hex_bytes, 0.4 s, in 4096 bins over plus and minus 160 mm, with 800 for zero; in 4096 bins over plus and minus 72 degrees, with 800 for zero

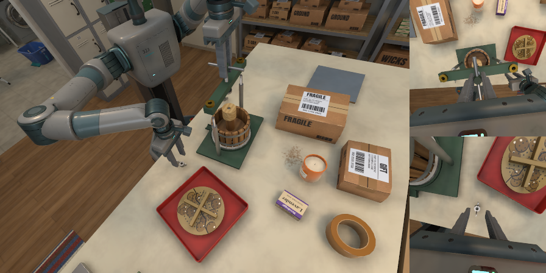R -204 672 426, 0 100 0, -45 0 -89, 46. L 10 387 557, 0 100 0, -48 0 -88, 21. Base. Camera 731, -11 78 61, 99 14 0

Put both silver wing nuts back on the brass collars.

8017FD7FF800800800A3C7FE7FE88E7FC8027FEFD7800800800
